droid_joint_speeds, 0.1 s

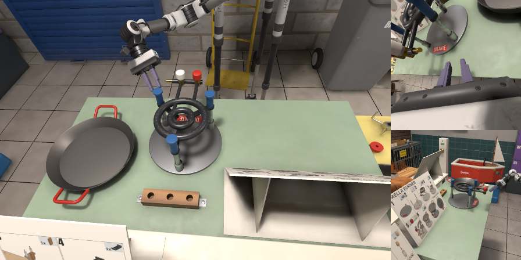R joints 106 56 -68 88 -82 78 -28, 631 -416 77, 69 39 -61, 17 -91 -38, 22. Torso joints 638. Base. Camera 1257 -210 616, -61 -7 -79, -3 100 -7

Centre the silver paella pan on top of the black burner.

[-0.16, 0.20, -0.04, -0.10, -0.32, -0.15, -0.38, 0.80, 0.000, 0.000, 0.000, 0.00]
